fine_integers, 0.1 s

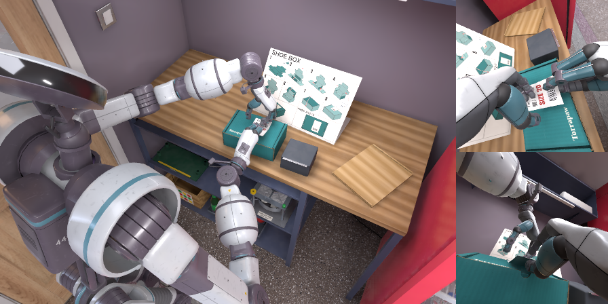R 690 -88 977, 90 16 -39, 42 -15 90, 6, tips 21 38 152, 24 76 155, 9 54 86. L 754 -47 974, -16 33 -93, -41 84 37, 43, tips 22 -25 153, 30 -88 154, 6 -90 154. Base. Camera -82 -587 1953, 49 42 -77, 60 -80 -6
69034,-8805,97742,16028,15262,12204,634,2140,3825,15182,2404,7582,15469,871,5416,8629,75411,-4678,97447,6738,-29325,-5567,4316,2168,-2545,15340,3019,-8811,15421,562,-8993,15410,0,0,0

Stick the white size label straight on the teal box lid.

69006,-8733,97491,16039,15288,12196,2078,2141,2425,15282,2339,7903,15469,871,5316,9029,75344,-4550,96850,6691,-29247,-5756,4832,2184,-2527,15343,3110,-9597,15602,550,-9215,15474,10,1,1
